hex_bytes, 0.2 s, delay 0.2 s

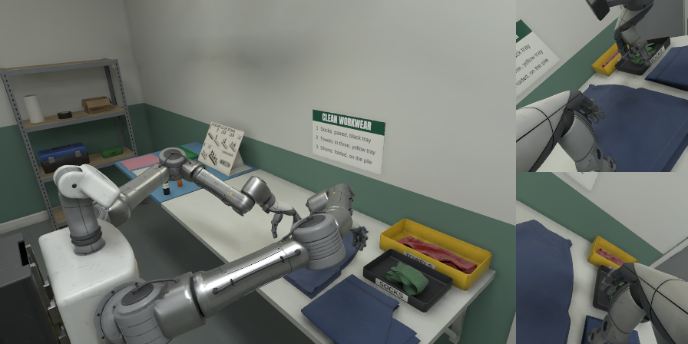R 265 721 1004, 0 100 0, 93 0 37, 72, tips 11 7 134, 25 95 135, 7 95 135, -12 96 131. L 64 720 1119, 0 100 0, -93 0 -37, 72, tips 11 -7 134, 25 -95 136, 7 -95 136, -11 -96 131. Base. Camera 851, -2 38 92, 100 6 0

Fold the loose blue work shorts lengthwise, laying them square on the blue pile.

8F08348B57F280270E4E08008008008008008008008008008008008006F969A8BA8047FF7134E0800800800800800800800800800800800800800800800
